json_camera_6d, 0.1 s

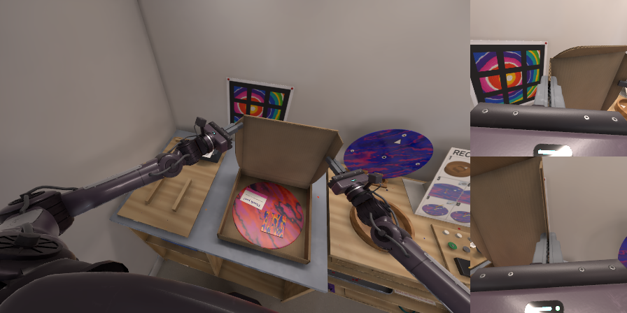R 342 13 685, -29 -73 62, 96 -23 19, 2. L 13 -114 690, 77 -48 41, 63 59 -50, 2. Base. Head 17 49. Camera 1579, 0 -66 -75
{"right": {"position": [0.342, 0.013, 0.685], "rotation": [-0.005, -0.644, -0.765, 0.956, -0.228, 0.185], "gripper": 0.002}, "left": {"position": [0.013, -0.114, 0.690], "rotation": [-0.003, -0.647, -0.763, 0.633, 0.589, -0.502], "gripper": 0.002}, "base": [0.000, 0.000, 0.000], "head": [0.301, 0.851]}

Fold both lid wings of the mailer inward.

{"right": {"position": [0.341, 0.012, 0.684], "rotation": [-0.005, -0.643, -0.766, 0.956, -0.229, 0.185], "gripper": 0.020}, "left": {"position": [0.013, -0.114, 0.689], "rotation": [-0.005, -0.646, -0.763, 0.632, 0.590, -0.503], "gripper": 0.020}, "base": [0.000, 0.000, 0.000], "head": [0.302, 0.851]}
